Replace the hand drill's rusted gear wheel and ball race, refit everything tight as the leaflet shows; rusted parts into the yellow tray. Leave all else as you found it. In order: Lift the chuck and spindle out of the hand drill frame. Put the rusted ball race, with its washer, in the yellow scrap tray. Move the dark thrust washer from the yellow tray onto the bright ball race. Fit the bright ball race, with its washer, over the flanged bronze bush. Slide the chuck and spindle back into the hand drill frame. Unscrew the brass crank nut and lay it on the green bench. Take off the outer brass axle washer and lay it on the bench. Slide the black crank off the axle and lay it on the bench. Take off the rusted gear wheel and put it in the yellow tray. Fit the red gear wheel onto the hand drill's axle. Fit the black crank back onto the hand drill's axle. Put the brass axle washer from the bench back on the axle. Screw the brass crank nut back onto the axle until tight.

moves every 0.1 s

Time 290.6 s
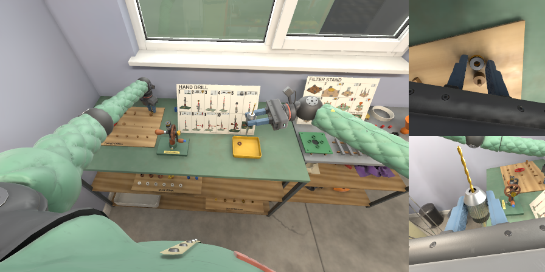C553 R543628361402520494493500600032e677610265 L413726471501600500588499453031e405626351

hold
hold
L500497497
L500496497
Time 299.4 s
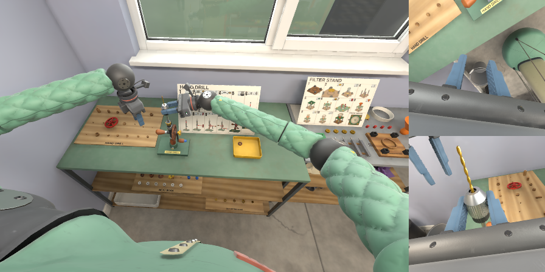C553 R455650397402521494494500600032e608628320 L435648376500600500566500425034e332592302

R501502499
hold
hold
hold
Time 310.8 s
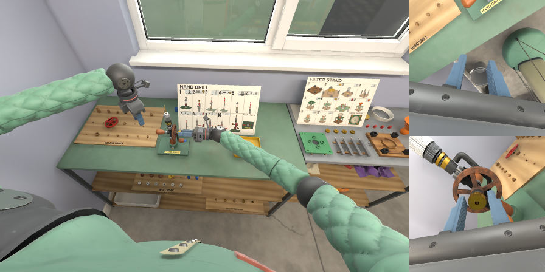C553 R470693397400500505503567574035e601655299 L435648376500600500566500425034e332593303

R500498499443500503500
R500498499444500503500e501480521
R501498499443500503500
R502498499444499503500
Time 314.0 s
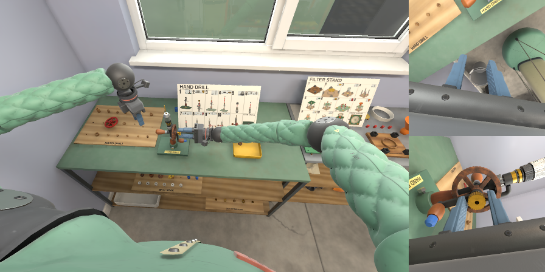C553 R470693397400500505501400508034e602614330 L435648376500600500566500425034e332592302

hold
hold
hold
R500498498513500499500
R500498498535500498500
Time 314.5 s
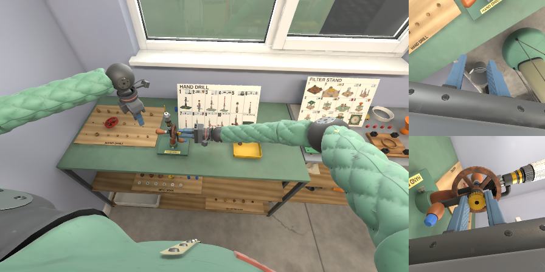C553 R470693397400500505500400501027e603615329 L435648376500600500566500425034e332592302

R500498498550500497500e497518491
R501498498556500497500
R501498498557500497500
R501498498557500497500
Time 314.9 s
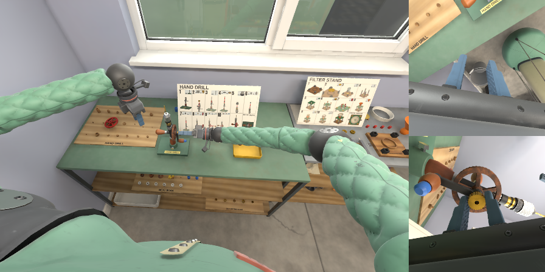C553 R470693396400500505497428431027e605623324 L435648376500600500566500425034e332592302

R501498498557500497500e495521489
R500498498556500497500
R500498498558500497500
R501498498558500498500
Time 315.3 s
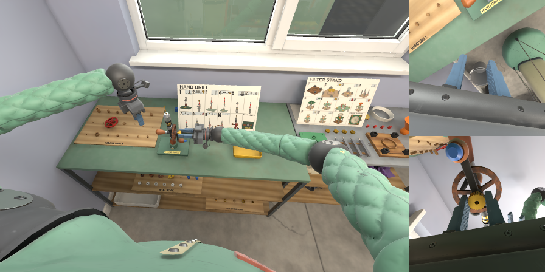C553 R470693397400500505495502400027e607631318 L435648376500600500566500425034e332592302

R501498498557500498500
R501498498556500497500e491520488
R501498498558500497500
R501498498557500498500
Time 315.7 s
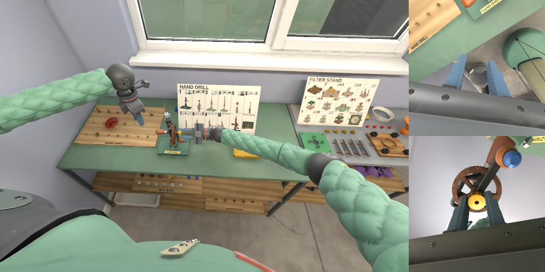C553 R470693397400500505497576435027e607640311 L435648376500600500566500425034e332592302

R501498498557500497500
R501498498557500497500e486518489
R501498498557500498500
R501498498557500497500
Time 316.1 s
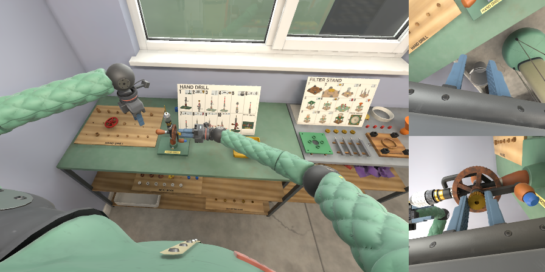C553 R470693397400500505500600502027e604648304 L435648376500600500566500425034e332592302

R501498498557500497500
R501498498557499498500e482517490
R501498498557499498500
R501498498557500497500
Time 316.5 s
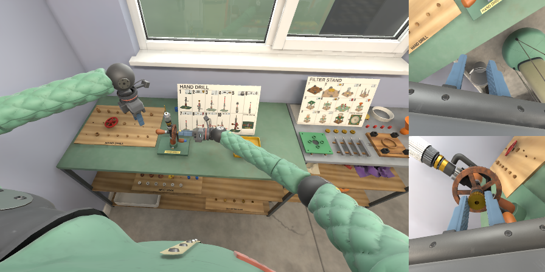C553 R470693397400500505504557582027e601655298 L435648376500600500566500425034e332592303

R501498498556500497500
R501498498556499498500e480512492
R501499498545499498510
R501499498523500499508
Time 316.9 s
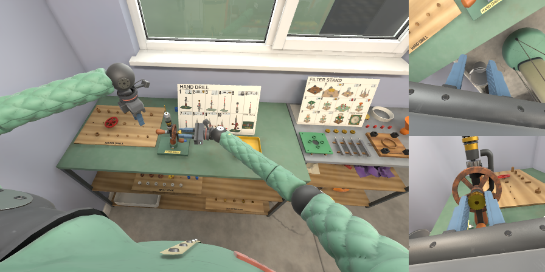C553 R470693397400500505505484599027e596661293 L435648376500600500566500425034e332592303

R501499498506500500500
hold
R500497499487499501500
R500497499465499502500
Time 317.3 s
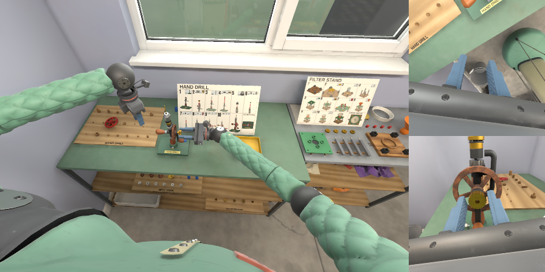C553 R470693397400500505505480598035e596661293 L435648376500600500566500425034e332593303

R501498499449500503500
R501499499444500503500
R501498499443500503500e504482519
R501497499443500503500
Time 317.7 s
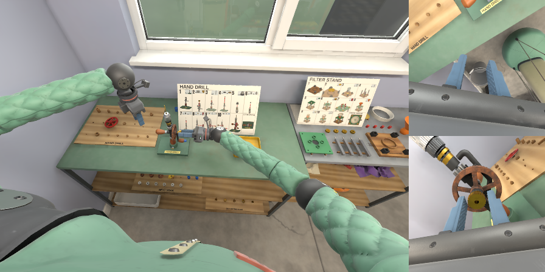C553 R470693397400500505504560580035e600656298 L435648376500600500566500425034e332592303

R501498499444500503500
R500499498443500503500
R501498499444500503500e501480521
R501498499443500503500
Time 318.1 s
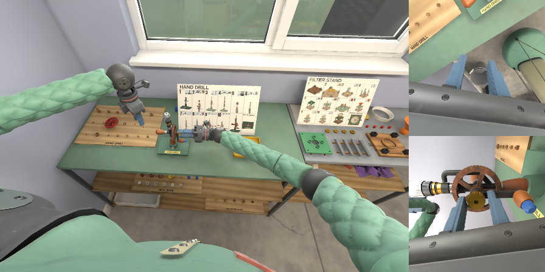C553 R470693397400500505501598520035e604649304 L435648376500600500566500425034e332592303

R501498499443499503500
R500498498444499503500
R501498499444500503500
R501498499444500503500
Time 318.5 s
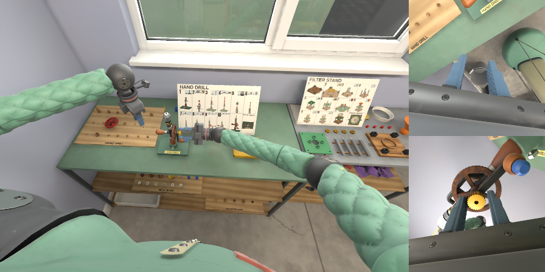C553 R470693397400500505497575434035e606641311 L435648376500600500566500425034e332592303

R501498498442500503500e495478521
R500498499444500503500
R500498499444499503500
R500498498444499503500
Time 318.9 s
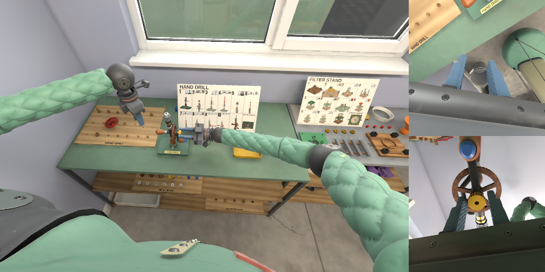C553 R470693397400500505495500400035e607632318 L435648376500600500566500425034e332592303

R501498498444500503500
R501498498443500503500
R500498499443499503500e486479518
R500498499444499503500
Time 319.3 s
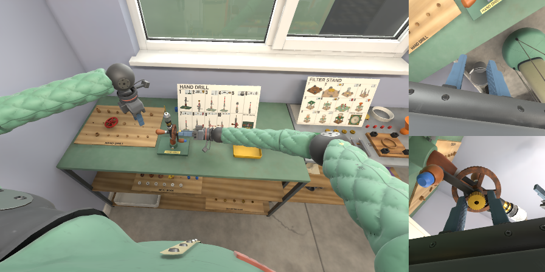C553 R470693397400500505497426433035e605623324 L435648376500600500566500425034e332592302

R500498499444500503500
R501499498444500503500e483481516
R501498498455500502500
R501497499478500501500
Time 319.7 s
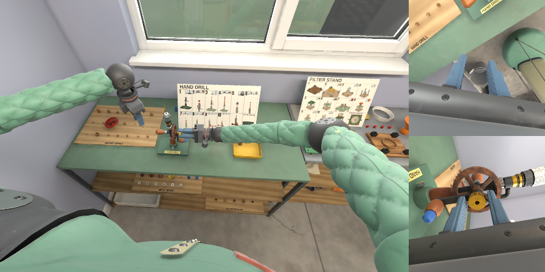C553 R470693396400500505500400503035e603614330 L435648376500600500566500425034e332592302

R501499498494500501500
R501499498
R501498498501500500465
R501498499
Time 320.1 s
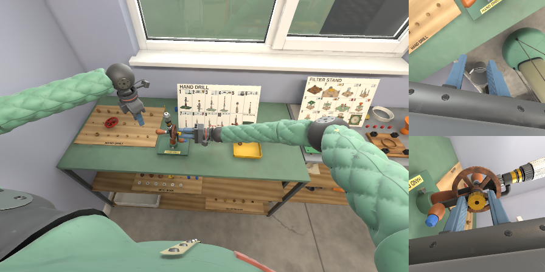C553 R470693396400500505501400508035e602614330 L435648376500600500566500425034e332592302

hold
R500498499500500500500
R500498499512500499500
R500498499535500498500
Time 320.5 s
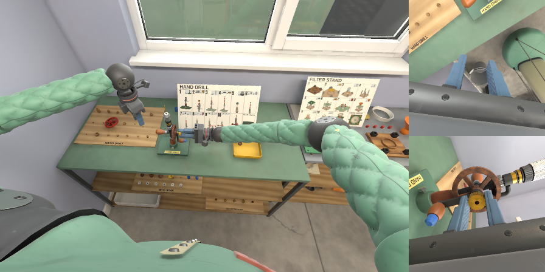C553 R470693396400500505500400502026e603614330 L435648376500600500566500425034e332592302

R500498499552500497500
R500498499556500497500
R500498499557500497500
R500498499558500497500e496522488
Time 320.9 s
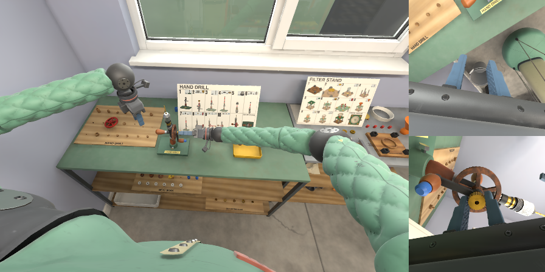C553 R470693397400500504497427432026e605623324 L435648376500600500566500425034e332592302

R500498499558500498500
R500498499558500498500
R500498498557500498500e493522487
R500498498557500498500
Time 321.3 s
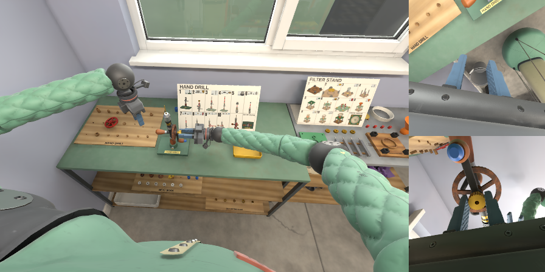C553 R470693397400500505496503400026e607631318 L435648376500600500566500425034e332592302

R500498498557500498500
R500498498556500498500
R500498498558500497500
R500498498557500497500e489519488
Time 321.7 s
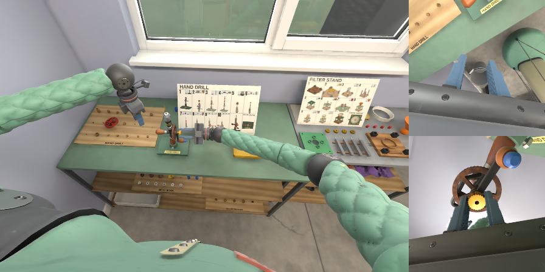C553 R470693397400500505497576435026e606640311 L435648376500600500566500425034e332592302

R500498498556500498500
R500498498557500498500
R500498498558500497500
R501498498557500497500e484518488
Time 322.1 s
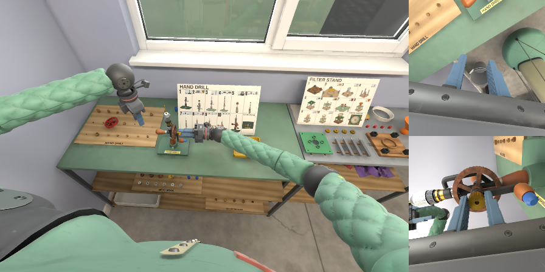C553 R470693397400500505501599512026e604648304 L435648376500600500566500425034e332592303

R501498498557500498500
R501499498557500498500
R501499498557500497500e482516490
R501499498557500497500
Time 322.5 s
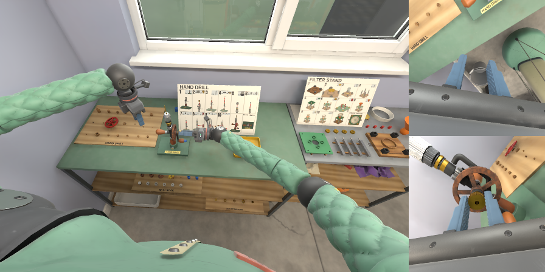C553 R471693397400500505504557582026e601656298 L435648376500600500566500425034e332592303

R501499498557499498500
R501499498557499497500
R501499498544500498510e484508495
R501499498523500499509
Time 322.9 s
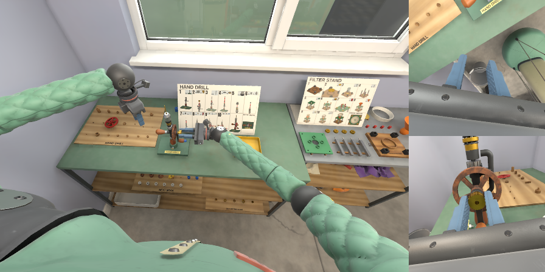C553 R471693397400500505505490599026e596662292 L435648376500600500566500425034e332593303

hold
hold
hold
hold
hold
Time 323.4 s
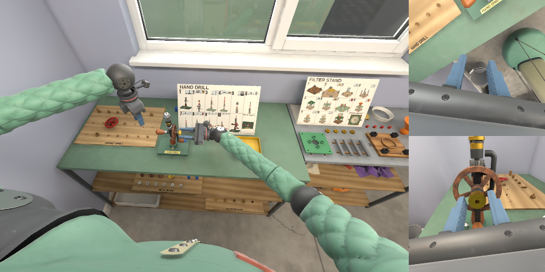C553 R471693397400500505505479598035e596662292 L435648376500600500566500425034e332593303

hold
R500498499477500502500
R500498499454500503500
R501498499444500503500
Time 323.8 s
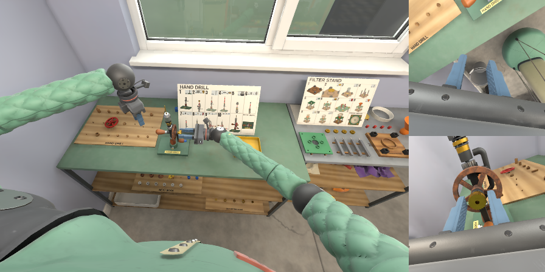C553 R470693397400500505505521598035e597660294 L435648376500600500566500425034e332593303

R502498499443500503500
R502498499443500503500e506482520
R501498499442499503500
R500498499442500503500
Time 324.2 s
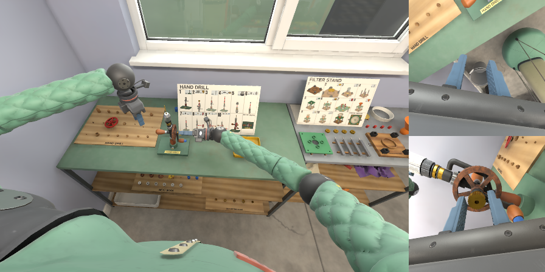C553 R470693397400500504502587550035e602653301 L435648376500600500566500425034e332593303

R500498498444500503500
R501498498443500503500
R501498499444500503500e500479521
R501498499444499503500
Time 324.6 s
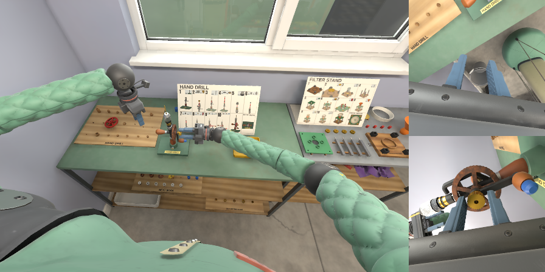C553 R470693397400500505499598479035e606646307 L435648376500600500566500425034e332592303

R501498499443499503500
R500498499443500503500
R500498499444500503500
R500498498443500503500
